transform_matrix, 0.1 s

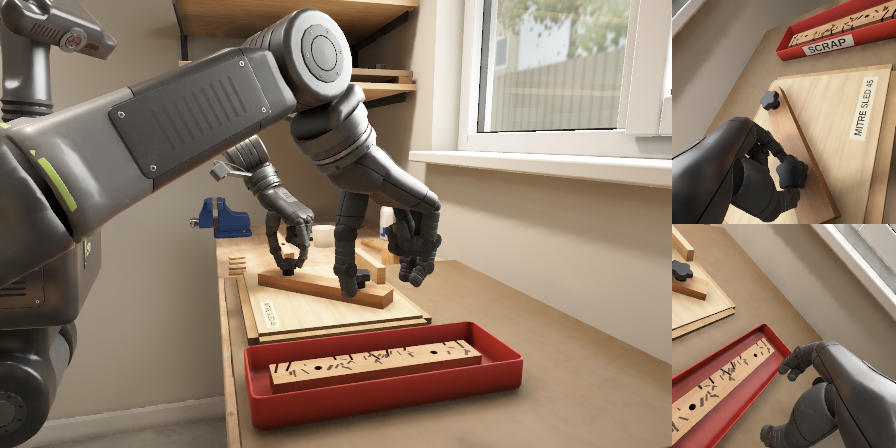R 403 -407 194, 0 0 -100, 98 20 0, 63, tips 15 8 124, 24 85 126, 6 85 125, -10 40 66, -21 39 59. L 412 0 110, 0 0 -100, -68 73 0, 18, tips 13 -24 124, 16 -69 125, 6 -45 63, -10 -43 56, -22 -42 51. Base. Camera 203 -804 332, 35 92 -18, 94 -35 0
right matrix: -0.198 0.980 0.000 0.403 0.980 0.198 0.005 -0.407 0.005 0.001 -1.000 0.194; gripper: 0.063; thumb: 0.015 0.008 0.124; index: 0.024 0.085 0.126; middle: 0.006 0.085 0.125; ring: -0.010 0.040 0.066; little: -0.021 0.039 0.059
left matrix: -0.735 -0.678 -0.001 0.412 -0.678 0.735 0.004 0.000 -0.002 0.003 -1.000 0.110; gripper: 0.018; thumb: 0.013 -0.024 0.124; index: 0.016 -0.069 0.125; middle: 0.006 -0.045 0.063; ring: -0.010 -0.043 0.056; little: -0.022 -0.042 0.051
base: 0.000 0.000 0.000

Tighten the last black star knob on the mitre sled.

right matrix: -0.199 0.980 -0.001 0.404 0.980 0.199 0.004 -0.406 0.004 0.000 -1.000 0.194; thumb: 0.015 0.008 0.125; index: 0.024 0.086 0.126; ring: -0.010 0.041 0.065
left matrix: -0.737 -0.676 -0.004 0.411 -0.676 0.737 0.005 0.000 0.000 0.007 -1.000 0.110; gripper: 0.003; thumb: 0.014 -0.047 0.118; index: 0.019 -0.043 0.116; middle: 0.007 -0.045 0.063; little: -0.021 -0.041 0.051
